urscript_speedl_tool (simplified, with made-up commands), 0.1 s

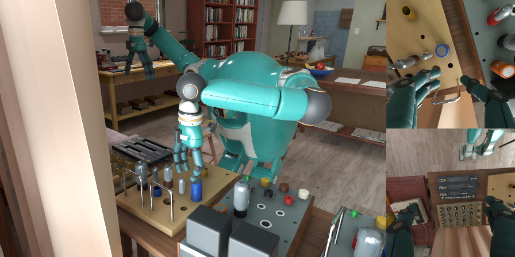R -218 199 1118, 0 100 0, 75 0 -66, 126, tips 0 -75 146, 12 74 147, -12 74 147. L -10 379 656, -3 100 4, 53 5 -85, 37, tips 0 27 145, 12 -27 146, -12 -27 146. Base. Camera 520, 0 36 93, 100 -1 0

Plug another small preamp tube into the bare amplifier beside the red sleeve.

right: speedl(in_tool([0.000, 0.000, 0.000, 0.00, 0.00, 0.00]), a=5)
right: rq_move(0)
right: set_thumb([0.000, 0.000, 0.000])
right: set_index([0.000, 0.000, 0.000])
right: set_middle([0.000, 0.000, 0.000])
left: speedl(in_tool([-0.039, -0.221, 0.035, -0.01, 0.03, 0.55]), a=5)
left: rq_move(180)
left: set_thumb([0.000, 0.000, 0.000])
left: set_index([0.000, 0.000, 0.000])
left: set_middle([0.000, 0.000, 0.000])
set_base([0.000, 0.000, 0.00])
